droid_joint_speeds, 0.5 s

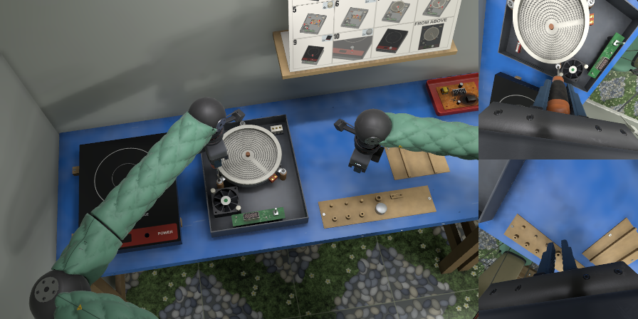R joints 54 40 -68 116 -116 99 20, 656 -121 118, 0 0 -100, 74 -67 0, 14. L joints 71 52 -76 107 78 -92 -31, 753 265 199, 0 0 -100, -99 -10 0, 29. Torso joints 769. Base. Camera 105 317 1415, 46 -8 -89, -26 -96 -5

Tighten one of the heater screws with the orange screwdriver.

[0.00, 0.00, 0.00, 0.00, 0.00, 0.00, 0.00, 0.87, 0.02, 0.00, -0.03, 0.00, 0.01, 0.02, -0.46, 1.00, -0.001, 0.000, 0.000, 0.000]
